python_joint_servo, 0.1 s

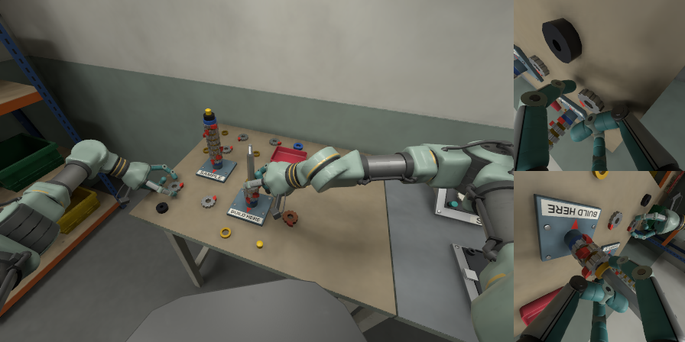R joints 83 47 -95 126 58 -56 66, 520 -73 113, 55 52 -66, 46 47 75, 36, tips 0 28 102, 22 12 151, -22 12 151. L joints 68 30 -64 38 137 -94 -58, 646 217 4, 5 -67 -74, -7 74 -67, 65, tips 0 -28 102, 41 -24 147, -40 -23 147. Torso joints 312. Base. Head -9 43. Camera 109 -13 553, 72 -11 -68, -15 -99 0
right.servo_j([1.449, 0.821, -1.659, 2.206, 1.011, -0.981, 1.156])
right.gripper.move(0.036)
right.move_thumb(0.000, 0.028, 0.102)
right.move_index(0.022, 0.012, 0.151)
right.move_middle(-0.022, 0.012, 0.151)
left.servo_j([1.187, 0.516, -1.116, 0.667, 2.394, -1.637, -1.017])
left.gripper.move(0.065)
left.move_thumb(0.000, -0.028, 0.102)
left.move_index(0.041, -0.024, 0.147)
left.move_middle(-0.040, -0.023, 0.147)
torso.move(0.312)
base.move(0.000, 0.000, 0.000)
head.move(-0.155, 0.747)

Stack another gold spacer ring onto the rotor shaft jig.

right.servo_j([1.442, 0.819, -1.676, 2.202, 0.980, -0.966, 1.166])
right.gripper.move(0.032)
right.move_thumb(0.000, 0.028, 0.101)
right.move_index(0.019, 0.011, 0.150)
right.move_middle(-0.019, 0.011, 0.150)
left.servo_j([1.186, 0.514, -1.116, 0.663, 2.393, -1.636, -1.020])
left.move_index(0.041, -0.023, 0.146)
left.move_middle(-0.041, -0.023, 0.147)
